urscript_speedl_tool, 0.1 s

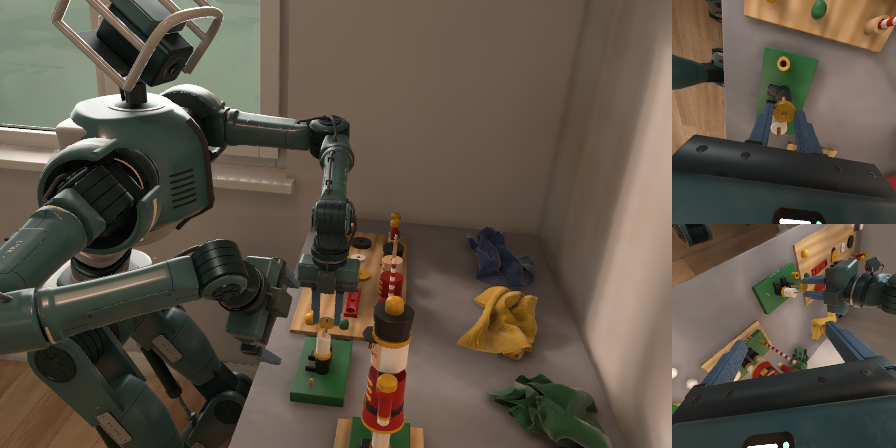R -55 523 789, 33 73 60, 18 -67 72, 110. L 15 648 997, 0 100 0, 99 0 -13, 30. Base. Camera 1501, 2 41 91, 100 -5 0

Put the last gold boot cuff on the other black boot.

speedl(in_tool([0.000, 0.000, 0.000, 0.00, 0.00, 0.00]), a=5) # right
rq_move(0) # right
speedl(in_tool([0.001, 0.000, 0.142, 0.00, 0.00, 0.00]), a=5) # left
rq_move(207) # left
set_base([0.000, 0.000, 0.00])
